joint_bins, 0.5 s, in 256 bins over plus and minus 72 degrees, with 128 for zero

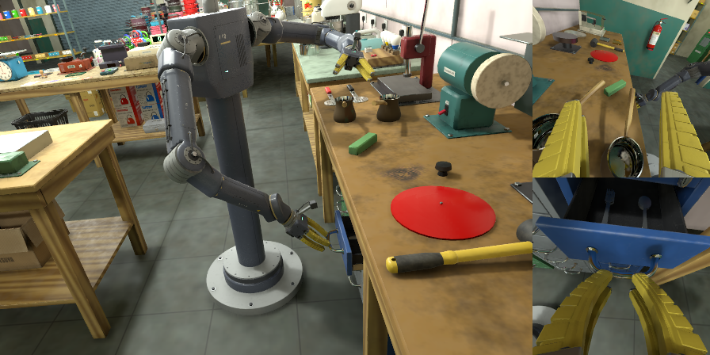R joints 40 41 -95 81 -10 -20 -93, 567 -216 40, 59 39 -70, 55 -83 0, 29. L joints 36 75 -48 127 -68 26 -34, 501 232 531, 44 -85 -30, -79 -52 32, 110. Camera 1074 -1153 885, -54 70 -46, 82 56 -12

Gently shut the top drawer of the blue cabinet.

138 115 120 112 136 133 127 65 128 128 128 128 128 128 128 255
